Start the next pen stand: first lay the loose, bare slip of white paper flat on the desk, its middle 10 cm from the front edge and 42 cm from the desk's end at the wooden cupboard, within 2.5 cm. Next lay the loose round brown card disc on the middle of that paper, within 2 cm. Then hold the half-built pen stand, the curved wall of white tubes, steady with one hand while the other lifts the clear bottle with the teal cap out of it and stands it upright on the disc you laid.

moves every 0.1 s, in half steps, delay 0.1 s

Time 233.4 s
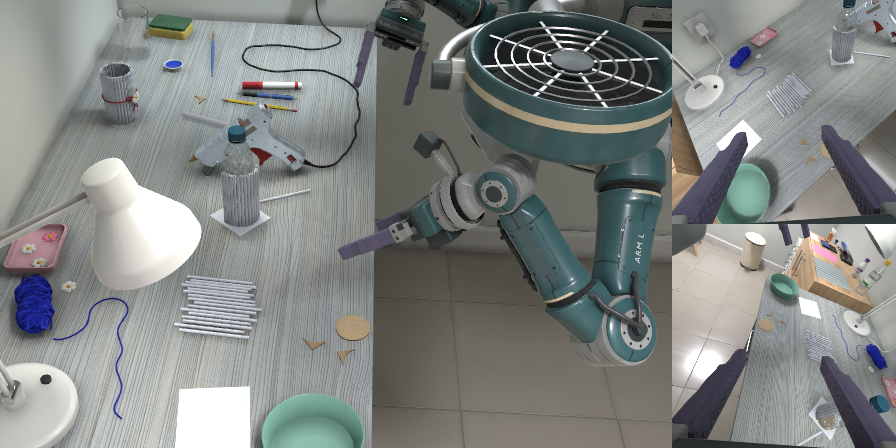C539 R526687565477554419406467505080e587683623 L514688471435567535558515580080e588685428

hold
R500504500 L500504500
R500516500e500516500 L500516500e500516500
R500532500e500532500 L500530500e498532499
R500542500e500542500 L500544500e500542500
R500552500e503546499 L500552500e507548504
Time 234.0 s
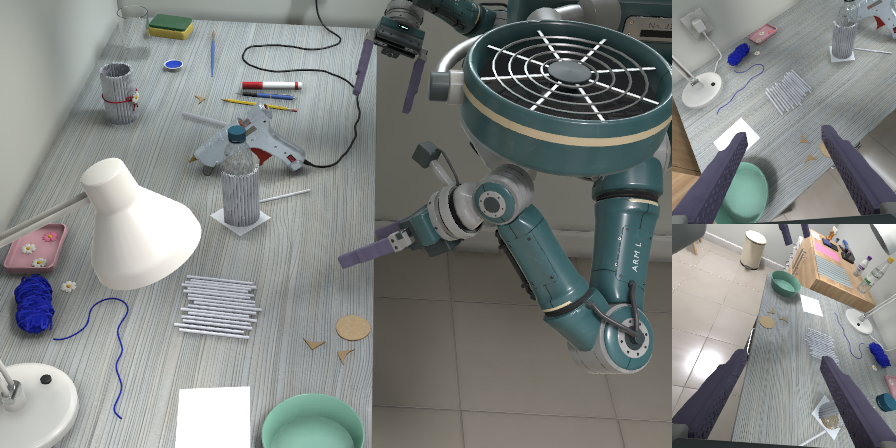C539 R526694565477554419406467505080e587689623 L514696471435567535558515580080e589691428

R500552500e504546497 L502550501e505548503
R500542500e500542500 L500542500e502542501
R500538500e499540502 L498538499e498540499
R500538500e499540502 L500540500e498540499
R500542500e500542500 L502542501e500542500
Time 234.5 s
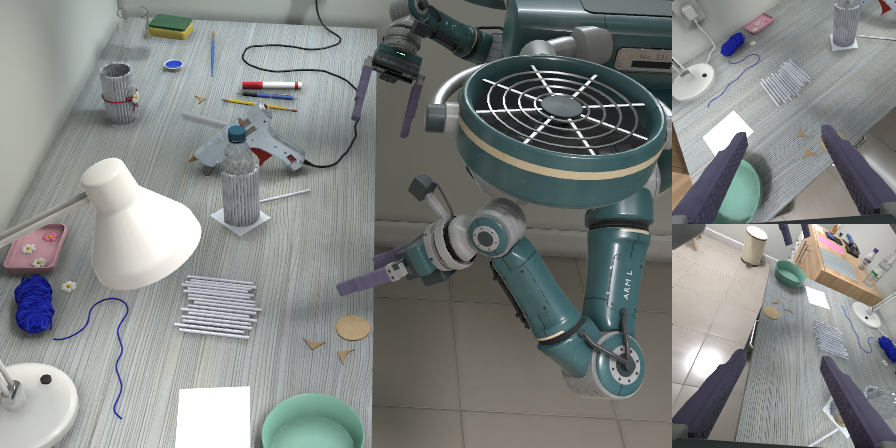C539 R526705565477553419406467505080e587700623 L514706471435567535558515580080e589703429

R500542500e500542500 L500544500e502542501
R500538500e500540500 L500538500e498538499
R500530500e496536503 L500530500e493534496
R500514500e495522502 Le491518495
hold
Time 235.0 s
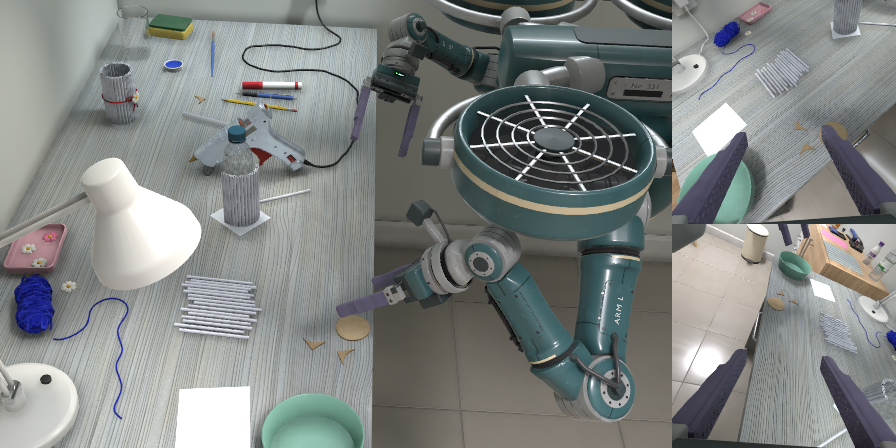C539 R526714565477554419406467505080e587710623 L515715471435567535558515580080e588712428

hold
hold
hold
R497508480499502497490 L495508497498496495460
R494518458498504495500 L488514493500492488460
R489528432499506490500 L479518488498486483460
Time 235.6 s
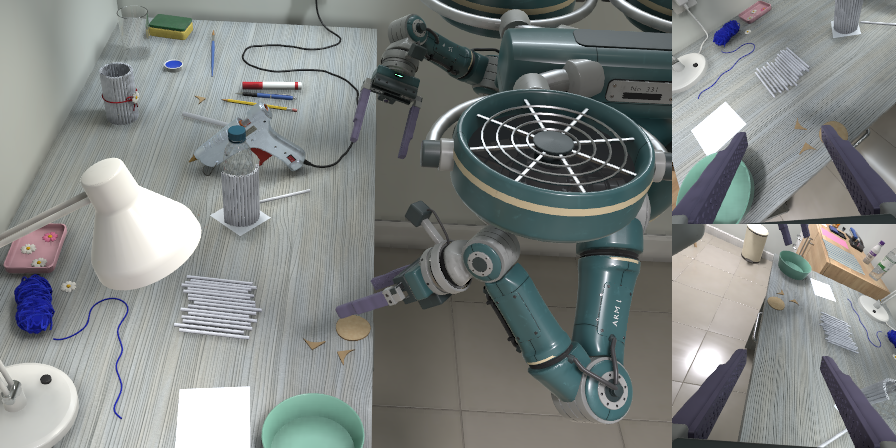C539 R525716561477554419405469507080e585711622 L513716471437570533556513582080e586710427

R487534415500508488500 L474524486496482477500
R487536404498510487500 L470528484494480474466
R486538401498512487500 L471530482494480474500
R485540398498512487500 L471530482497478473500
R485540398496510486500 L472528485497478473500
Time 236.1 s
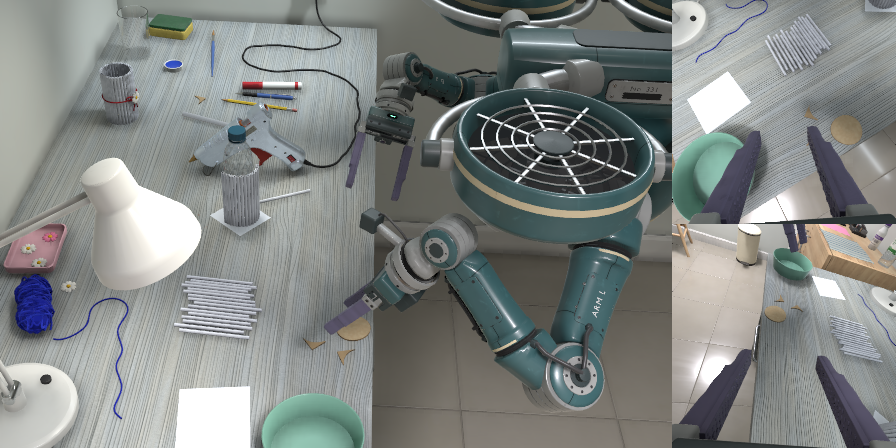C539 R522725538477555420403480514070e576719610 L506723467449584520544506590041e573704429

R485542398496510486500e471534425 L471528486495480472500e445486525
R484540400499512486500e474530419 L471528486494480474500e451480523
R485540398499512486500 L472528485494478474500e453478524
R484540400498510487500 L474526486496480475500e456476526
R486542410497510489500 L479522488496482477500e462476523
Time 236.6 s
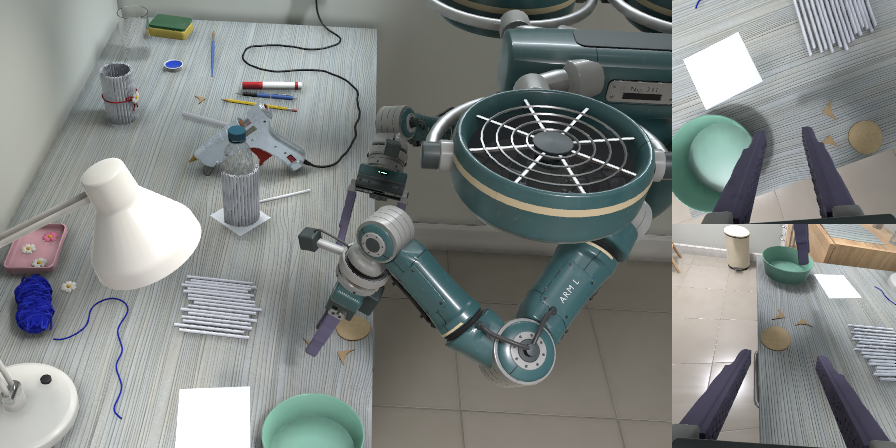C539 R517737508477557421403494524070e569725589 L498731462472596507525500597038e559699436

R489544425499508490500 L482518490496486482500e468478521
R491546445499506493500 L486514492496490486500e481484514
R492544461 L491510495498492492500e485488510
R494540474501502498500 L496504498
R497532485
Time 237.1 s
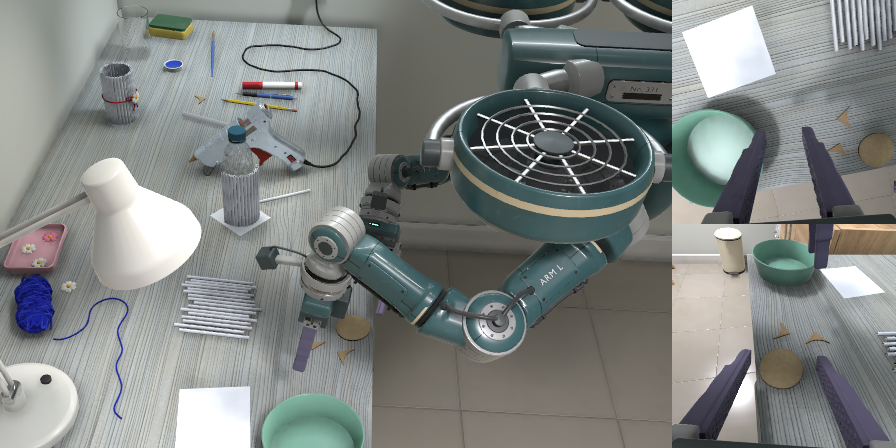C539 R515747494477557421404500528070e569727577 L495735461483599503516500599038e553695439

R497518494
hold
R500500500
hold
R502502501
R502506501498500499500
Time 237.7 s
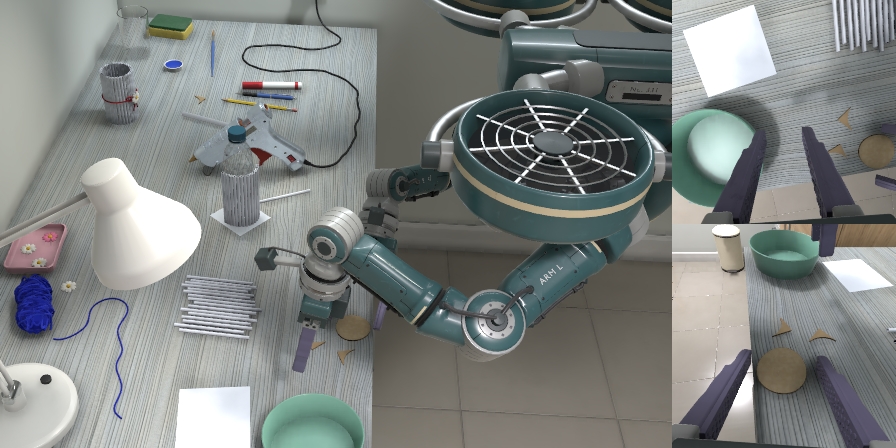C539 R514750492476558422404500529070e569727576 L495735460483598503516500599038e553695439

R502510501
R502512501
R500512500
R500510500
R500500500
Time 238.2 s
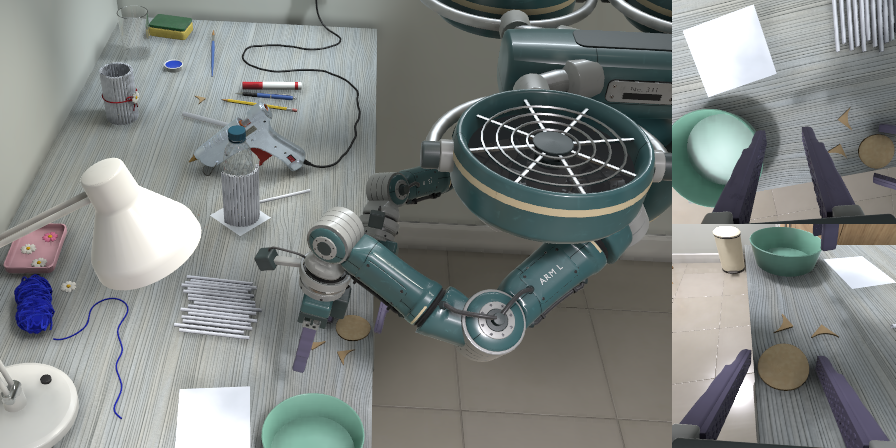C539 R515752492476557421404500529070e570728576 L495735461483598503516500599038e553695439

hold
hold
hold
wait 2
R500500500500500500482
hold
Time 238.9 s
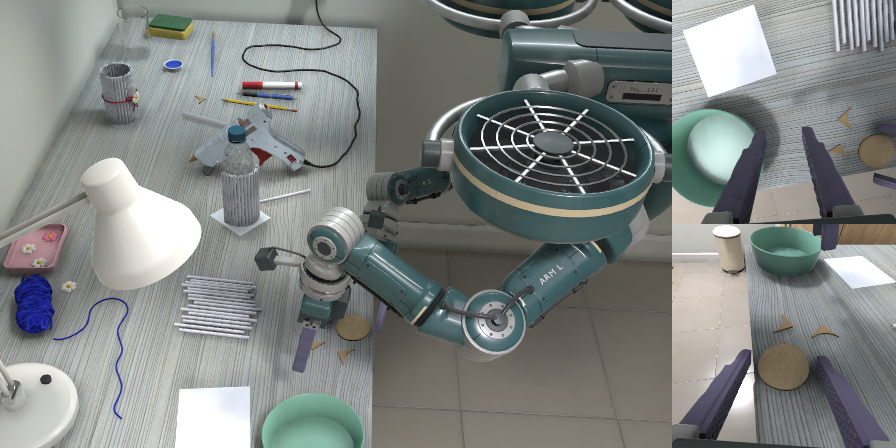C539 R515752492477557421404500529070e570727576 L495735460483598503516500599038e553695439

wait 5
R500500500500500500496
hold
hold
hold
hold
R499480502500502500500
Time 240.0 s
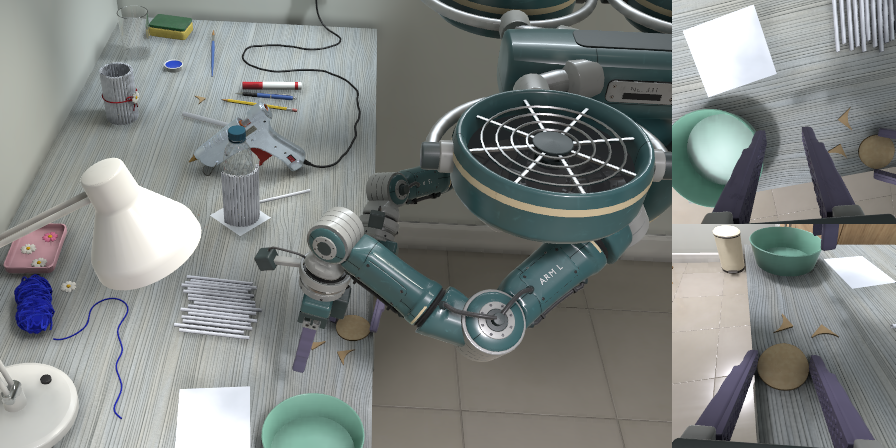C539 R515752492477557421404500529056e570727576 L495735460483598503516500599038e553695439

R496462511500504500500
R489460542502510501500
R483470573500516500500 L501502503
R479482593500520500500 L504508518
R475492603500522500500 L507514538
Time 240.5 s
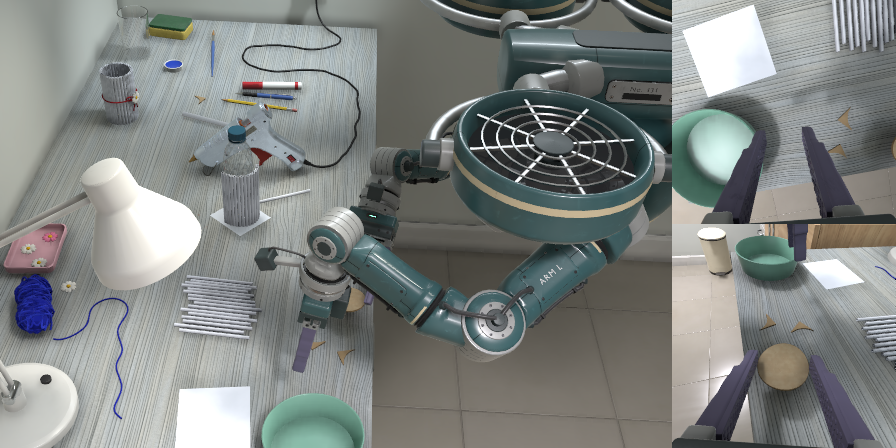C539 R511743509466557425409500542056e571727585 L495736463482598503516500599038e553696440

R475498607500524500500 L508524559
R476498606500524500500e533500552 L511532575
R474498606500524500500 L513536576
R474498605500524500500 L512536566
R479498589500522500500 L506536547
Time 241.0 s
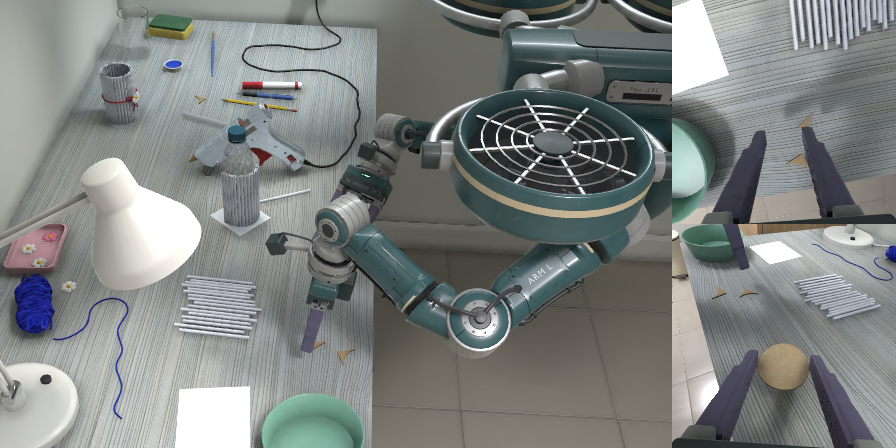C539 R505743535452557434419500559056e580726601 L498743480482598503516500599038e551701447

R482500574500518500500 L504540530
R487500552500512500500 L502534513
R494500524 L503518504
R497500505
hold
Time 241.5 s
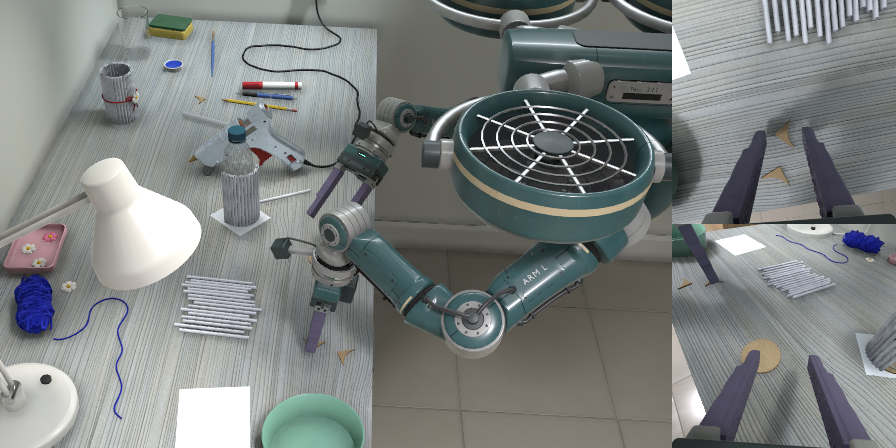C539 R502742547446557438425500566052e583725606 L499750484483598503516500599038e551705449

hold
R501510485500498500518
R503518470500496500500 L500500500
R503524458500494500500
R502526455500494500500
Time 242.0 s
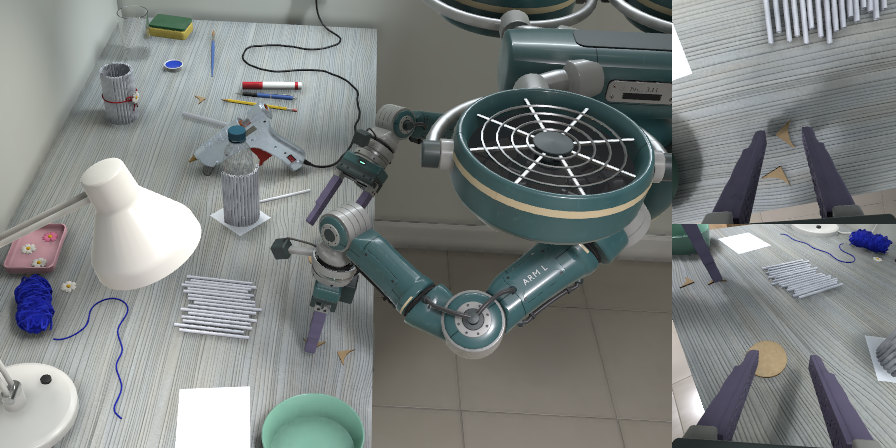C539 R502746541448557437423500564063e582726603 L499750484483598503516500599038e551705449

R501522464
R502516476502498501500
R502508488
hold
hold
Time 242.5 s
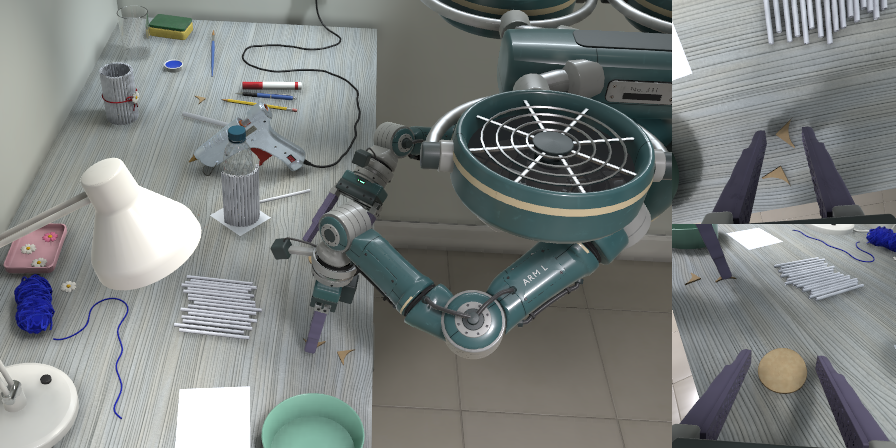C539 R503749535449557436422499562070e581728599 L499750484483598503516500599038e551705449

hold
R500504500
R499508502499498497500
R499510502
R499510502
R502512501
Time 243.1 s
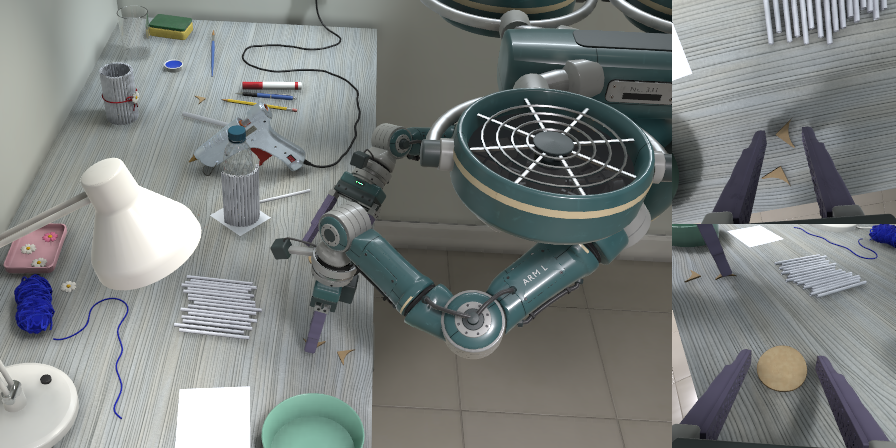C539 R502751536450558436421501562070e581728599 L499750484483598503516500599038e551705449

R501512498
R500500500
hold
hold
hold
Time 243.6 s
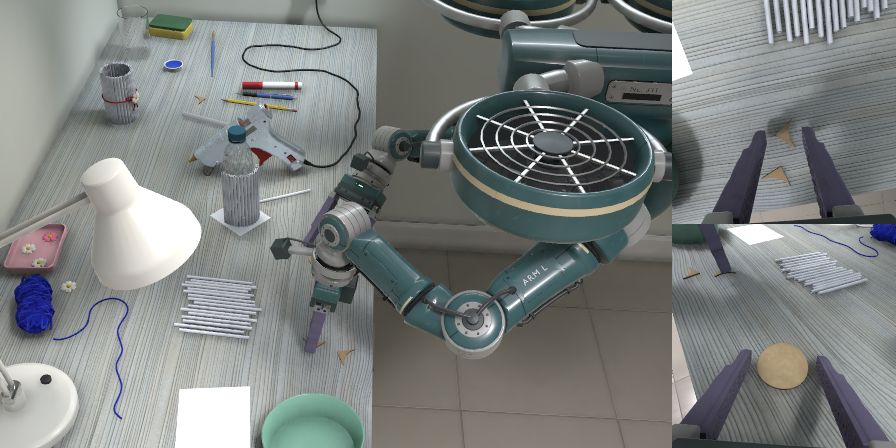C539 R502752536450558436421500562070e581728599 L499750484483598503516500599038e551705449

hold
hold
R500500500500500500483
hold
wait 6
R500486500500502500496 L500504500
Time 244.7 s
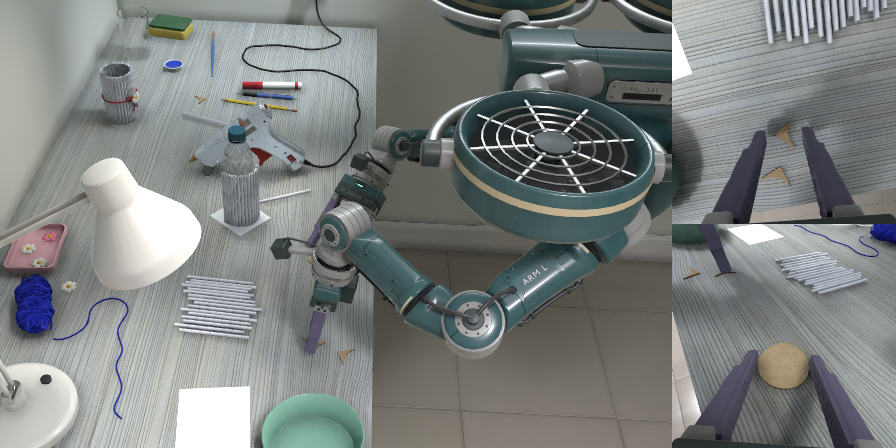C539 R502752536450558436421500562056e581728599 L499750484483598503516500599038e551705449

R500470504 L497508501
R497462521500504500500 L497510501
R498462538500506500500 L499510502
R498472545500506500500
R497486546499506502500
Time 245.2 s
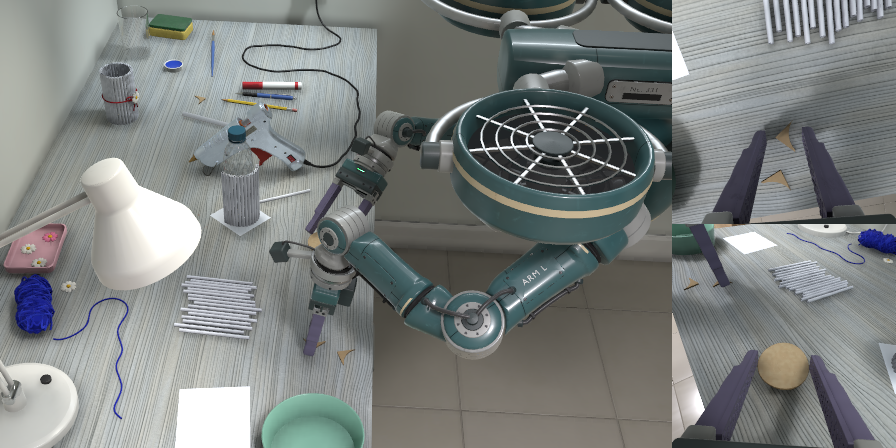C539 R502743542447558438424500565056e581726604 L498752484483598503516500599038e552705449

R496494537499506502500
R498498524500504500500 L500500500
R498500512
hold
hold
